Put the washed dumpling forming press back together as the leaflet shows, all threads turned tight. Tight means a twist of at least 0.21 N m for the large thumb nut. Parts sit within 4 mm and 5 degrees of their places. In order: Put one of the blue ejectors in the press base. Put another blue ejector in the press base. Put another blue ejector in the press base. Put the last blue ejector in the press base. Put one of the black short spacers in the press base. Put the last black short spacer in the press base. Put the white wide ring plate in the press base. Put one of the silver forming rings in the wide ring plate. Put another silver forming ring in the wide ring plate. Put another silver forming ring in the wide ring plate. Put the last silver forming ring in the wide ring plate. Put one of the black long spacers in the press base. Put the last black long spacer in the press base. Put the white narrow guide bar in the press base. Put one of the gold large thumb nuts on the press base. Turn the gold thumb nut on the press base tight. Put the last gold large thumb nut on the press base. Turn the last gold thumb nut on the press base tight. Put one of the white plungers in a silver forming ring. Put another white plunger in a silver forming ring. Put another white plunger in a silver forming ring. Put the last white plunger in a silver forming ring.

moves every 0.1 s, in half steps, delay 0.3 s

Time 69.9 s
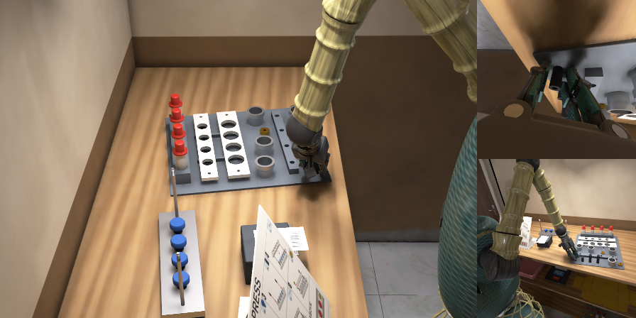C536 R550762605521584551407500538022e571600555

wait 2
R502470499
R499438498e556456518
R490414493e576442528
R476408485500498500500e580446522
R450420470502492499500e558464511
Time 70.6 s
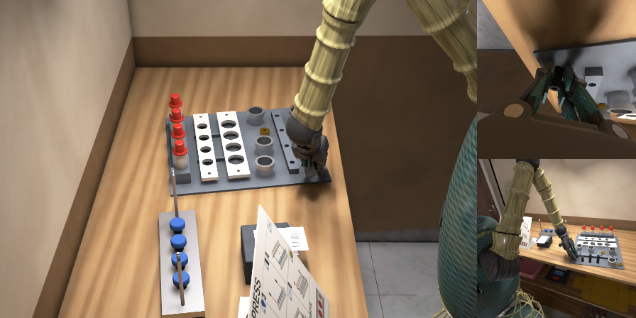C536 R550758605521584551407500538018e577595557

R426438456502486499500
R411456449500486500500
R407468447500486500500e488506491
R406470446500484500500e484510492
R408470444500484500500e482510489
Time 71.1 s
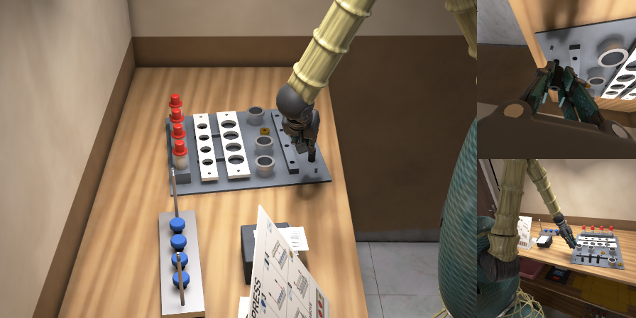C536 R538737598517583552405500531018e590587558

R409470443500484500500e479512488
R408470444500484500500e478514487
R406470446498484501500e476516488
R408470444498484501500e475518487
R408468444500484500500e472520486
